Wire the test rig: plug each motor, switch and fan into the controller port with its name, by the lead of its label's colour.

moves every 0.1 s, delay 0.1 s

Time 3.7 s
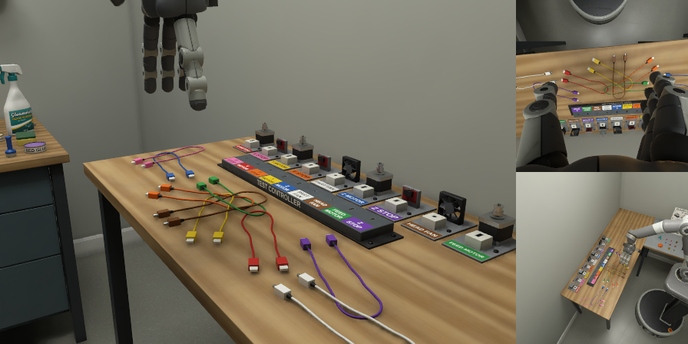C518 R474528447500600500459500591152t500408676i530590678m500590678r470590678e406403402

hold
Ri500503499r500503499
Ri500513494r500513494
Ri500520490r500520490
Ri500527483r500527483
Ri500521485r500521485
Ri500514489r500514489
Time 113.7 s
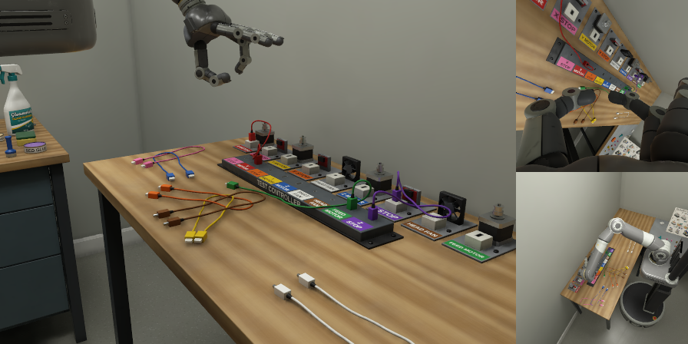C518 R490537536547583471575445463020t500477658i530625657m500520660r470625657e482422480

R500521469504537509500e518508486
R501523469506536509500e524508478
R502526469508536508500e525505472
R502528470510536506500e526503466
R501530471512535504500
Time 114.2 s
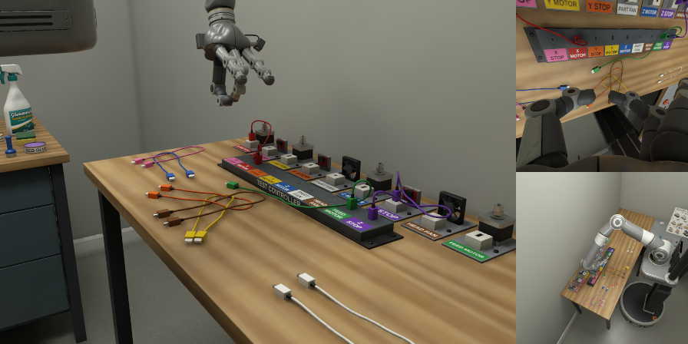C518 R489550519508592461540461417020t500477658i530625657m500520660r470625657e492425471

R500532472513534502500
R500531475512531501500
R500529479511527500500
R500524485508521499500
R500519489505516499500
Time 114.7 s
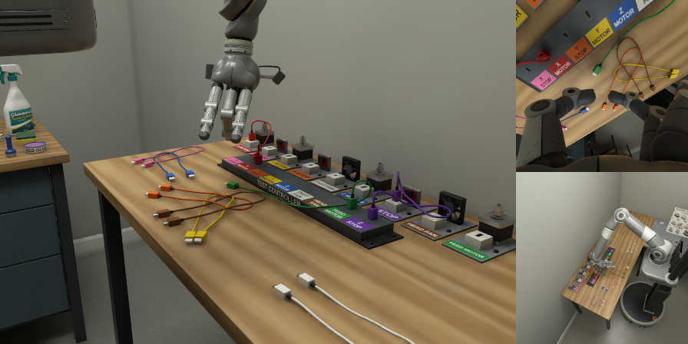C518 R489567507489598483486481403020t500477658i530625657m500520660r470625657e502425454

R500513494503510499500
R500508497502505500500
R500504498501502500500
R500501499
hold
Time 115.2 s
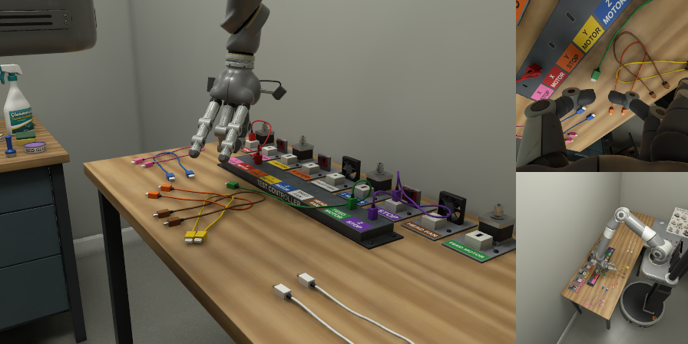C518 R489572504488599489473486405020t500477658i530625657m500520660r470625657e504426451

hold
hold
R500513501502498497500
R500526502504496493500e497509517
R499534503504496493500
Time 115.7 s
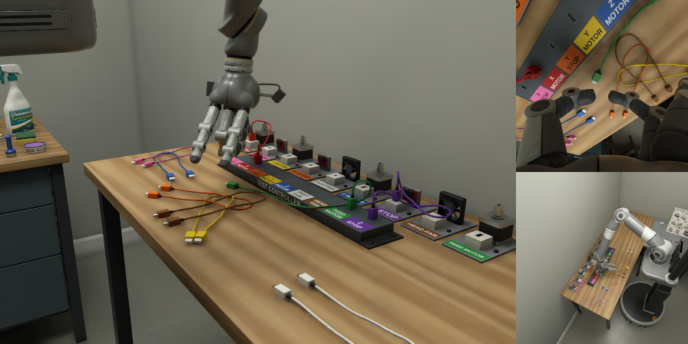C518 R489576505491599491474489404020t500477658i530625657m500520660r470625657e504427452

R499534502503498494500
R500526500
R500516500
R500509500
R500505500500499499500
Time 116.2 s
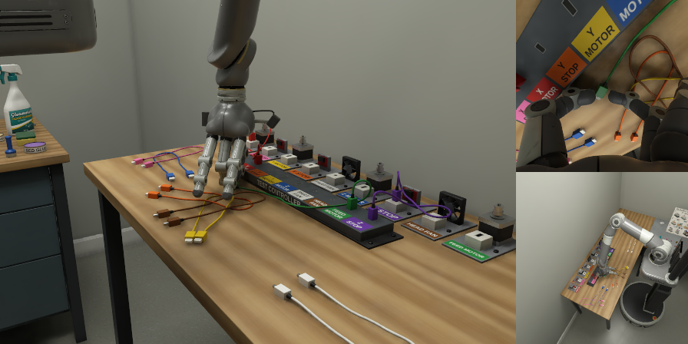C518 R489590505498600494476494403020t500477658i530625657m500520660r470625657e502434462

hold
R500500500500500500500
hold
Rt500505500m500495500
hold
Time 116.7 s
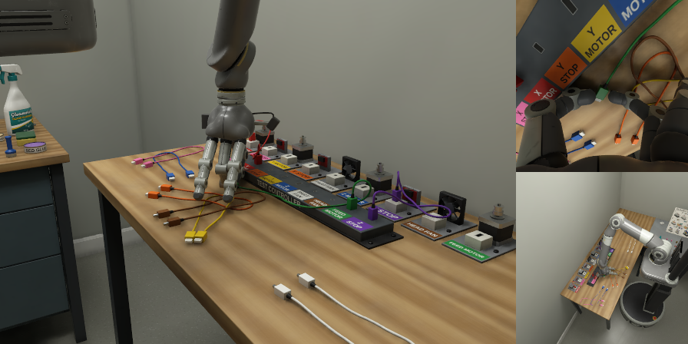C518 R489590505498600494477494403019t500478657i530625657m500520660r470625657e502435463

Rm500495500
Rt500500499m500497498
Rt500504497i500496504m500490494r500495505
Rt500508495i500493506m500484491r500493506
R500499500t500510495i500493506m500485492r500493506
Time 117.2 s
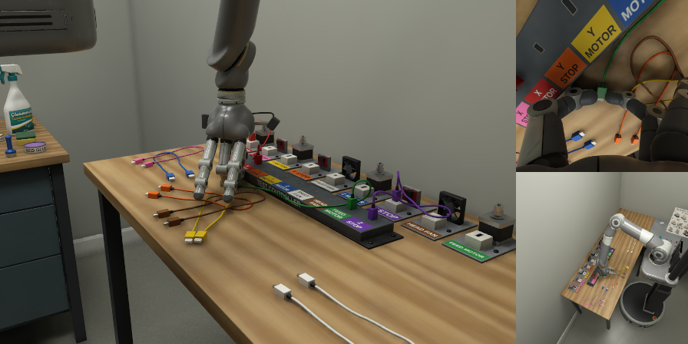C518 R489590505498600494477494403010t500481657i530623659m500514658r470623659e502435462

R500496500t500511495i500492506m500485493r500492506
R500492500t500512494i500492506m500484492r500492506
R500487500i500492506r500492506
R500484500t500512493i500492505m500482490r500492505
R500484500i500492505r500492505
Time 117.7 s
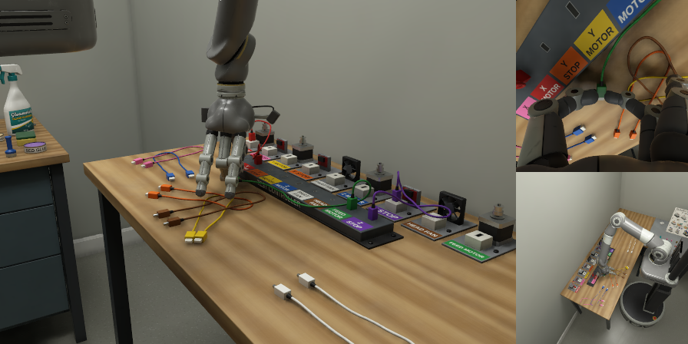C518 R489586505499600494477494403009t500482658i530611668m500514659r470611668e502432461

R500487500i500493504r500493504
Ri500493504r500493504
hold
Ri500495502r500496502
hold
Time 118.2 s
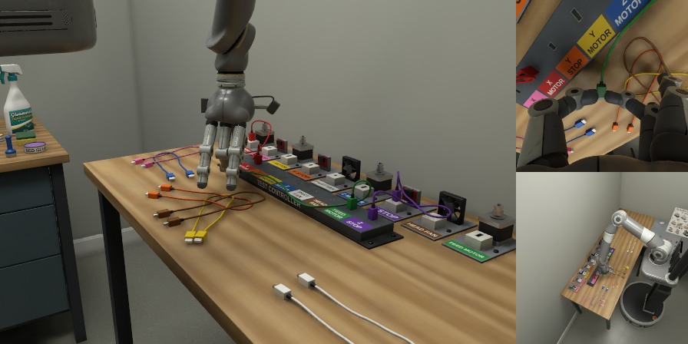C518 R489582505498600494477494403009t500482658i530601674m500514660r470600674e501428459

R502499495500497499500i500497501r500497501
R506499487499491498500i500496502m500483491
R512500475497486497500r500497501
R519501461496482497500e505494483
R524500452497479496500e507492475
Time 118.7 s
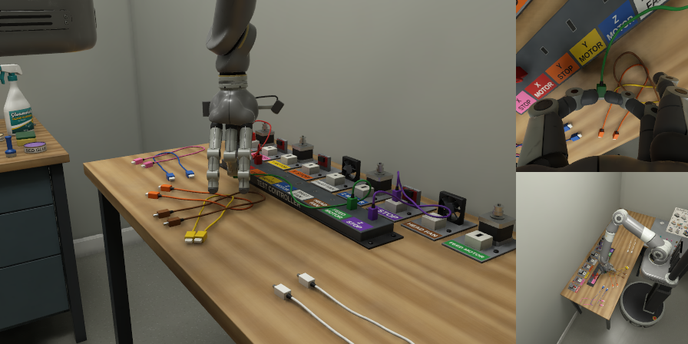C518 R493582498503600491492492401008t500482658i530595676m500514660r470596676e501427457

R527500447498478496500e507490470
R527500446499478497500e506490467
R528500446499478497500e506491463
R529500446499478498500e506493459
R528500445499477499500e505494457
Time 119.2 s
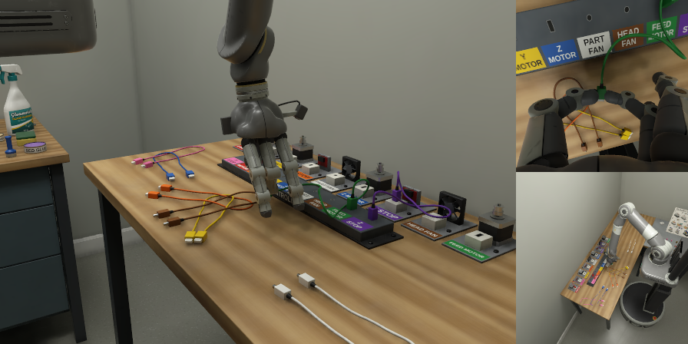C518 R509582469513599492533488406008t500482658i530594677m500514660r470595676e505422440

R529500445500477499500e502493457
R529500447500477500500e500494460
R529500447500476501500
R530500446500475501500
R531501446499474502500
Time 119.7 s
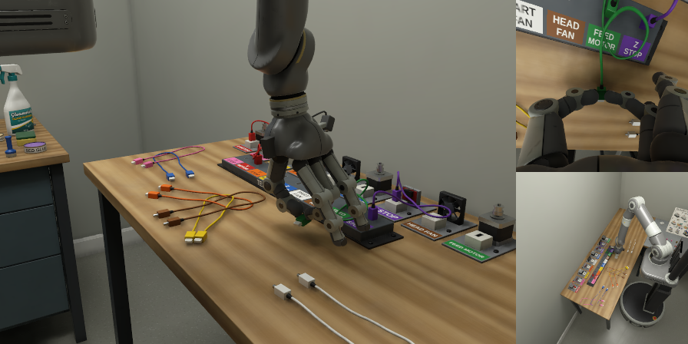C518 R526582439515599499571488431008t500482658i530594677m500514660r470595676e506418418

R531501447498474502500
R531502449498473502500
R531504447498472503500
R529506449497473503500
R527507455497475502500
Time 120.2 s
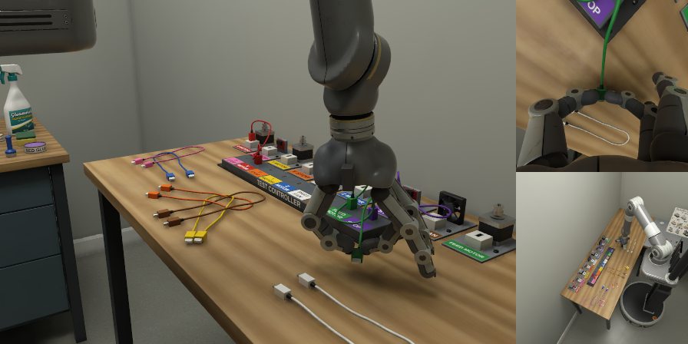C518 R543584410510600502597491476008t500482658i530594677m500514660r470595676e507420419

R521509465497478502500
R515512474497482501500
R510512485498488500500
R505509493499494500500
R501505498499497500500
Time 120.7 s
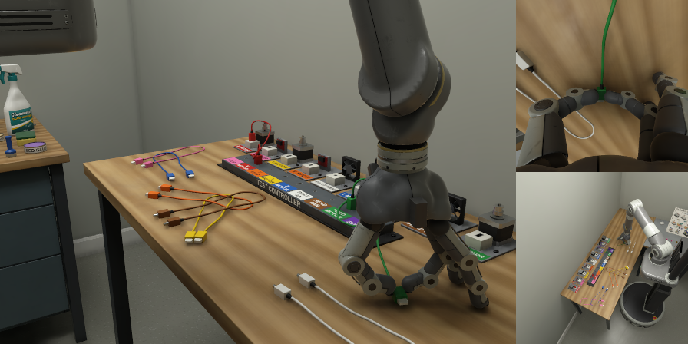C518 R552589396506600501599494510008t500483658i530594677m500514660r470595676e512430414

R500503500
hold
hold
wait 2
Rt500506497m500490495
Rt500500501m500499500
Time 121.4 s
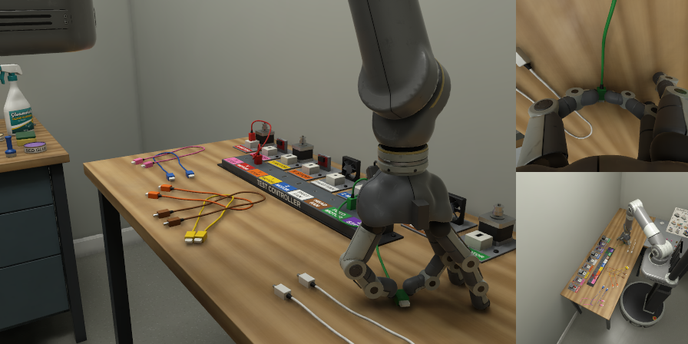C518 R553590395506600500599494513008t500483658i530595676m500514660r470595676e512431414

Rt500498500m500501500
Rt500497500m500503500
Rt500496500m500505500
Rt500496500i500506497m500506500r500506497
Ri500521488m500504500r500515492
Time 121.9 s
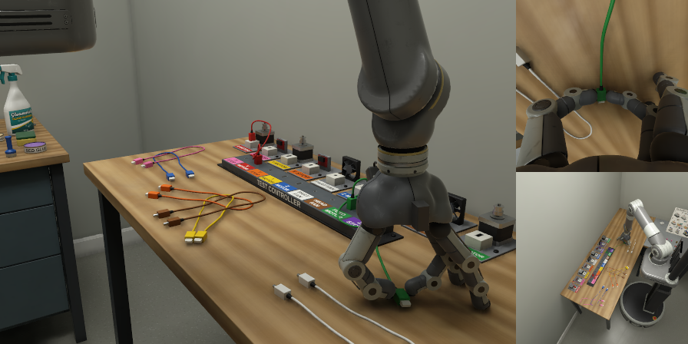C518 R553590395507600501599493513015t500479658i530595676m500517660r470596676e512431413

Rt500499500i500520488r500516491
Ri500519487r500520487
Ri500512490r500515488
R499498500i500508493r500510492
R500494500r500504496e499497504
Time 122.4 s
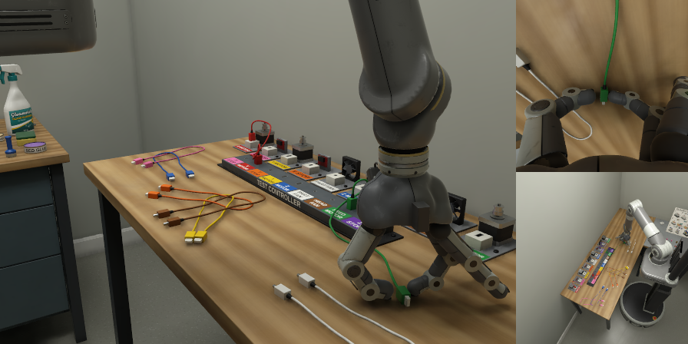C518 R553590395506600500599494512019t500478658i530621660m500520660r470620661e512431414

R500488500r500503497e496490506
R500480500i500501499r500505496e494484506
R500477499496501500500r500503497e493483519
R500480497488502500500e494489544
R501483497482503500500r500505496e494498563
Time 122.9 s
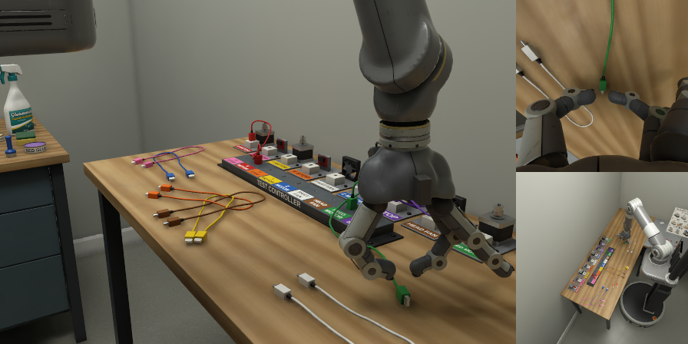C518 R553582394506600496599494511019t500478658i530624657m500520660r470620661e510425418

R502484498480502499500r500503497e492505571
R500486498479501497500e489513573
R499489499481500497500r500505496e486518569
R499494501484499497500r500505496e486522560
R500497501488499497500e488522546
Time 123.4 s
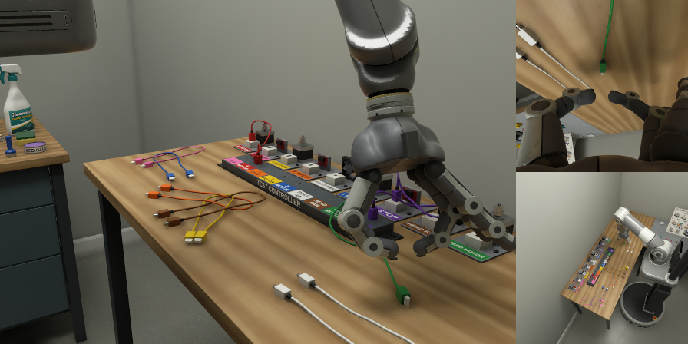C518 R553574393510592463599493511019t500478658i530624657m500520660r470620661e504427452

R500500500492500498500r500503497
hold
hold
hold
hold
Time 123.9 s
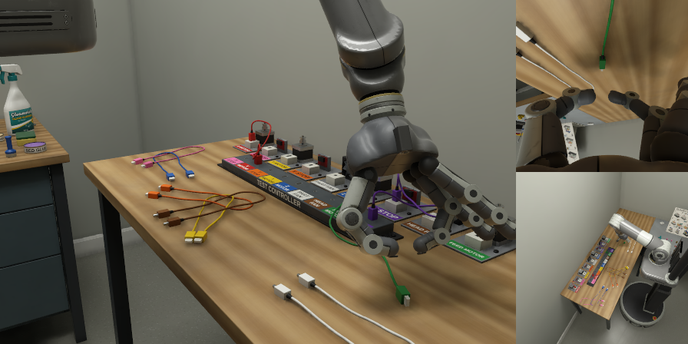C518 R553574393513588455599492512019t500478658i530624657m500520660r470624657e500434465

hold
hold
R500508504493501498500
R500515509486502495500
R500518515483502494500
R501518513484502494500e464569552
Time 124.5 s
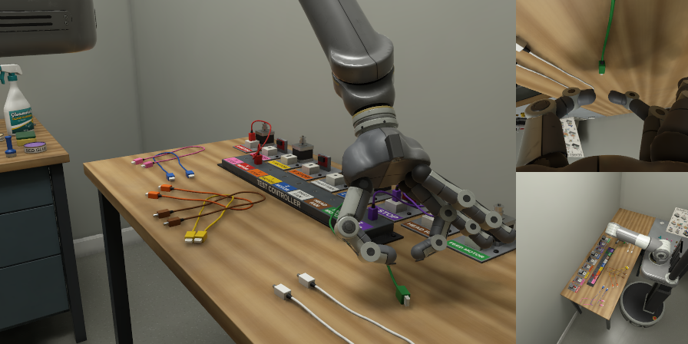C518 R553578395515581443599489511019t500478658i530624657m500520660r470625657e496445477

R501520508487502495500
R501520504491501496500
R500517503
R499514501
R500509500
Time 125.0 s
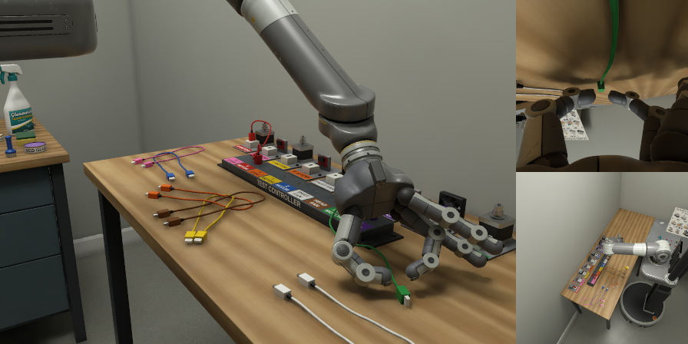C518 R553587398519569430598484510019t500478658i530624657m500520660r470625657e482474493

R501506500
hold
hold
Rt500504500m500495500
Rt500505500
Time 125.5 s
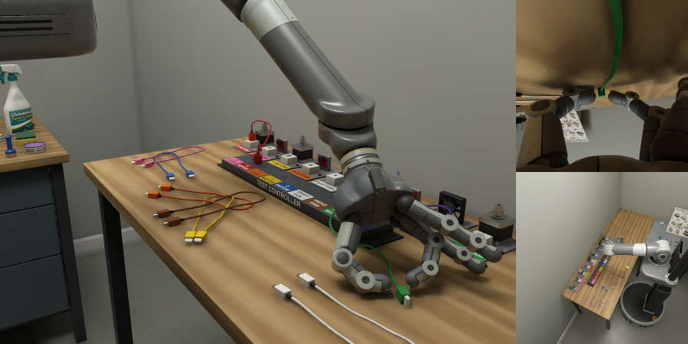C518 R553590398519569431598484511019t500478658i530624657m500520660r470625657e482476493

Rm500495500
Rt500504500m500494500
Rt500503500m500494500
Rt500503500m500494500
Rt500501500m500499500
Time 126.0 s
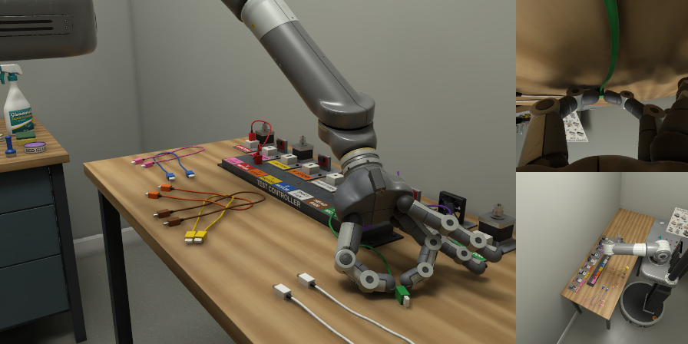C518 R553590398519569431598484511005t500483658i530624657m500512661r470625657e482476493

Rt500503497i500498502m500494496r500498502
Ri500496504r500494505
R500496500t500505497i500494505m500492495r500493506
R500492500t500506497i500492506m500491495r500493506
R500486500i500493506r500493505
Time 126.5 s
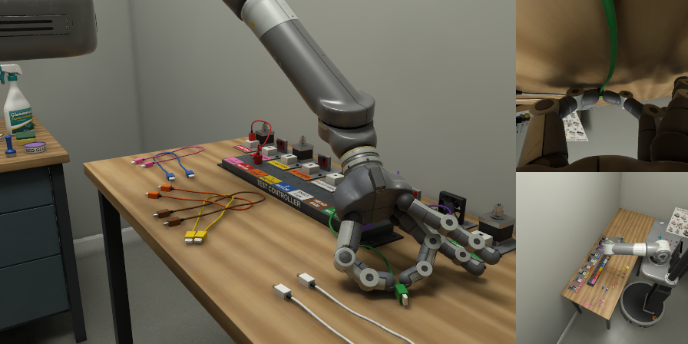C518 R553588398519569431598484511004t500483658i530619661m500511660r470619662e482476493

R500481500t500507497i500493505m500490495
R500479500t500507496i500494504m500489494r500496503
R500480500t500508496i500497502m500488494r500495504
R499488499i500496503m500488493r500494504
Rt500509495i500495503m500487493r500497502
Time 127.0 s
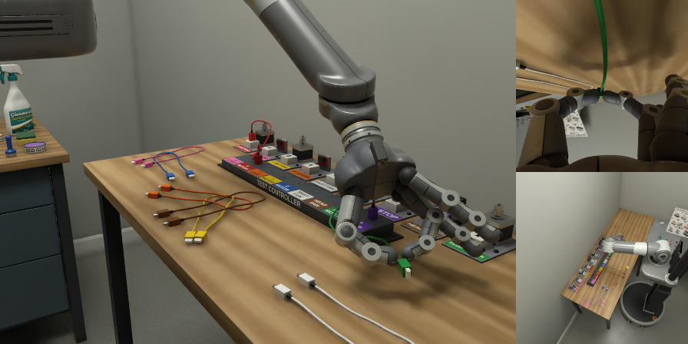C518 R553579398519570431598484511004t500483658i530611667m500511661r470611668e482467494

R500500500i500496502m500486492r500499501
Ri500497501r500498501
R500499500t500510494i500496502m500485491r500498501
R501496501504503497500
R502493502510506493500t500511493i500495503m500483490r500497501
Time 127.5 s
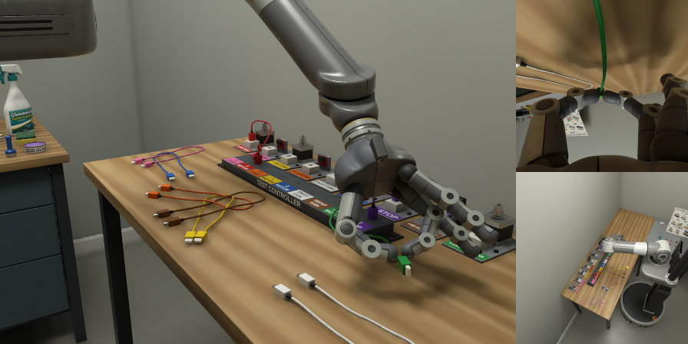C518 R553578398519570431598483510004t500484659i530604671m500511661r470606671e481466494

R503494504515508487500i500496502m500483489r500496502
R504498507518510481500t500512493i500496502m500482489r500495503
R506502511519510477500t500512492i500496502m500481488r500494503
R509503512519509475500
R514503515520508473500t500513492i500496502r500496502e527462448
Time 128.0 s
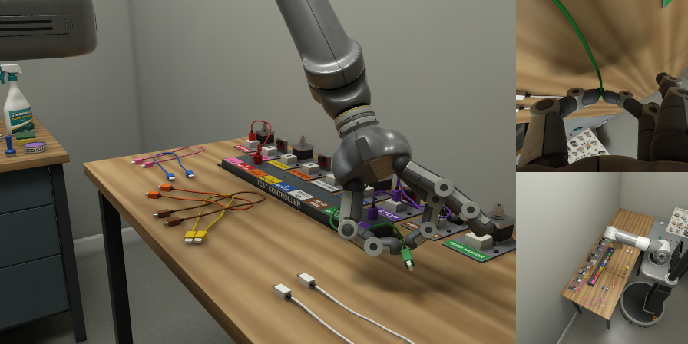C518 R556577403534580450587454485004t500483659i530599674m500511661r470600674e490446483

R519503520521507473500r500496502e525475450
R526502528523505476500
R533498531526504479500
R538493530531504485500e521483434
R539489527534503491500e515485436
